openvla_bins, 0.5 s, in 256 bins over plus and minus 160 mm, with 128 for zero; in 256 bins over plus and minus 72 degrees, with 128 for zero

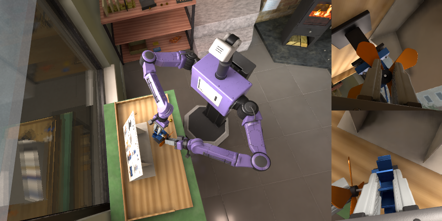R -56 132 1181, -26 69 68, -73 -60 33, 23. L 16 201 1195, -84 -6 55, -55 21 -81, 20. Base. Camera 1314, -9 -39 -92

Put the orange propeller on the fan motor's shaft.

128 128 128 128 128 128 0 123 124 131 128 128 128 1 128 128 128
